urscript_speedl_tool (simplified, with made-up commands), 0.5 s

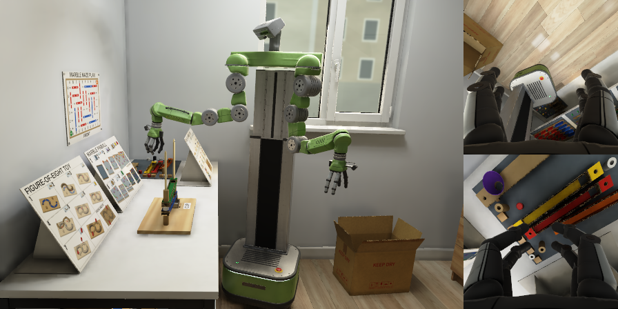R -455 448 2006, -13 99 8, 50 0 86, 36, tips 18 -26 147, 18 26 146, -18 26 147, -18 -26 147. L 544 520 1627, 0 100 0, -66 0 -75, 126, tips 18 74 147, 18 -74 147, -18 -74 147, -18 74 147. Base. Camera 1350, 1 22 98, 100 -4 0

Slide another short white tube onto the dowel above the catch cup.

right: speedl(in_tool([0.140, 0.179, 0.072, -0.13, 0.08, 0.68]), a=5)
right: rq_move(182)
right: set_thumb([0.000, 0.000, 0.000])
right: set_index([0.000, 0.000, 0.000])
right: set_middle([0.000, 0.000, 0.000])
right: set_ring([0.000, 0.000, 0.000])
left: speedl(in_tool([0.000, 0.000, 0.000, 0.00, 0.00, 0.00]), a=5)
left: rq_move(0)
left: set_thumb([0.000, 0.000, 0.000])
left: set_index([0.000, 0.000, 0.000])
left: set_middle([0.000, 0.000, 0.000])
left: set_ring([0.000, 0.000, 0.000])
set_base([0.000, 0.000, 0.000])
